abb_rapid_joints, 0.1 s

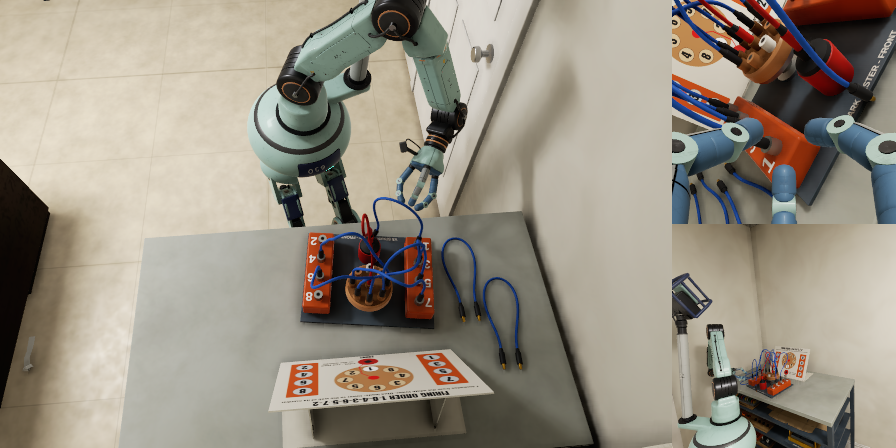R joints -47 29 124 -75 75 -31, 389 112 131, 55 -72 -42, -39 22 -89, 34, tips 0 -25 147, 21 13 147, -22 13 146. Torso joints 272. Base. Camera 906 -359 1213, -44 21 -87, 44 90 0
MoveAbsJ [-46.6,28.8,124.4,-75.1,75.4,-30.9], vmax, fine, tool0;
g_MoveTo 33.8;
Set_thumb [0.0,-25.0,146.8];
Set_index [21.3,12.6,146.6];
Set_middle [-21.6,12.5,146.3];
Set_torso [272.2];
Set_base [0.0,0.0,0.0];

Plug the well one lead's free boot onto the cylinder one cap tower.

MoveAbsJ [-46.5,28.7,124.2,-74.6,75.4,-30.3], vmax, fine, tool0;
g_MoveTo 33.4;
Set_index [21.3,12.7,146.5];
Set_middle [-21.7,12.7,146.2];
Set_base [0.1,-0.2,0.0];
